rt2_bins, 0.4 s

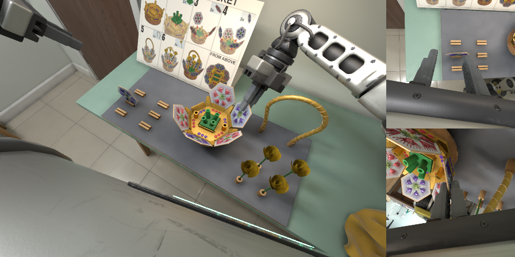R 429 -22 114, -57 27 -78, 31 -81 -50, 4. L 370 415 257, 52 -24 -82, -42 -91 0, 40. Base. Head 19 60. Camera 103 21 504, 47 16 -87, 32 -95 0

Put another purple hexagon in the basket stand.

0 127 130 124 128 128 128 254 128 128 128 128 128 128 162 128 128 128 128 128
